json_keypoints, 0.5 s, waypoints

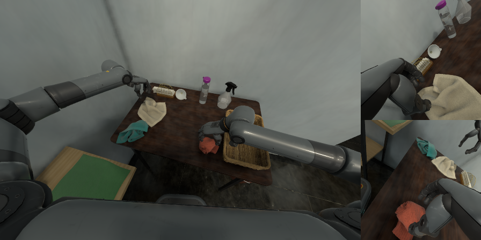R 416 -130 810, -6 -13 -99, 41 90 -14, 58, tips 17 10 124, 27 84 125, 6 85 125, -16 84 121. L 675 246 878, -1 -1 -100, -85 53 0, 41, tips 17 -18 124, 26 -76 125, 6 -76 125, -15 -76 121. Base. Head 3 53. Camera 125 4 1356, 60 3 -80, 5 -100 0
{"right": {"points": [423.6, -113.9, 928.9, 400.5, -165.0, 815.8, 432.3, -94.3, 804.5], "thumb": [17.0, 9.6, 124.0], "index": [27.0, 84.3, 124.9], "middle": [5.6, 84.5, 125.0], "ring": [-15.9, 84.3, 121.2]}, "left": {"points": [675.7, 247.6, 998.4, 648.8, 262.6, 878.4, 700.9, 230.0, 878.4], "thumb": [16.6, -18.0, 123.5], "index": [26.2, -76.1, 124.9], "middle": [5.6, -75.8, 124.7], "ring": [-15.2, -75.9, 121.0]}, "base": [0.0, 0.0, 0.000], "head": [0.049, 0.921]}

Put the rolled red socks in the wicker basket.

{"right": {"points": [422.8, -122.4, 920.8, 399.2, -167.0, 802.0, 443.1, -82.9, 799.6], "thumb": [16.8, 1.1, 124.0], "index": [27.4, 91.5, 124.9], "middle": [5.6, 91.6, 125.0], "ring": [-16.3, 92.5, 121.2]}, "left": {"points": [675.6, 247.6, 998.4, 648.7, 262.7, 878.4, 701.0, 230.0, 878.4], "thumb": [16.7, -17.7, 123.5], "index": [26.0, -75.4, 124.9], "middle": [5.6, -75.4, 124.6], "ring": [-15.1, -75.6, 121.0]}}
